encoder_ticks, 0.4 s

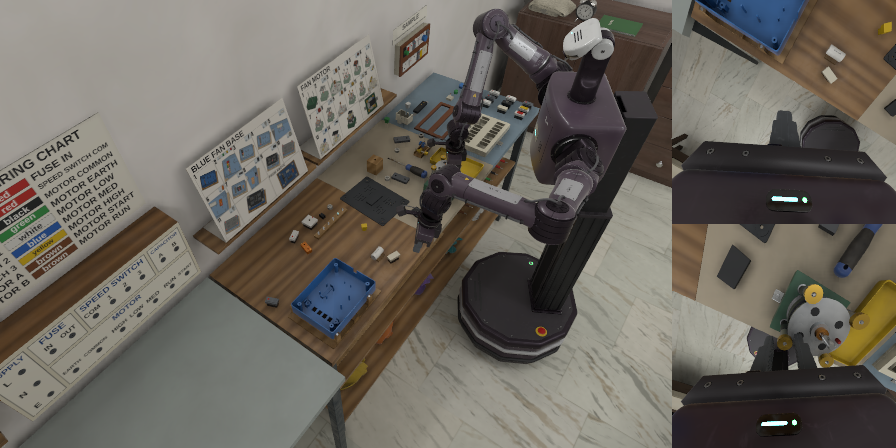R joints 129 9 -140 119 -37 17 -172, 391 -70 142, 0 0 -100, 4 -100 0, 29. L joints 121 65 -119 101 -79 3 119, 511 376 237, 20 6 -98, -7 -99 -8, 0. Torso joints 760. Base. Camera 562 1321 1440, 14 -64 -76, -99 -14 -6
3516,2149,451,3398,1632,2236,90,29,3426,2784,690,3196,1146,2080,3407,0,760,0,0,2048

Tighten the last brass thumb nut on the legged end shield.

3515,2150,452,3398,1631,2236,92,29,3426,2784,690,3196,1146,2080,3407,0,760,0,0,2048
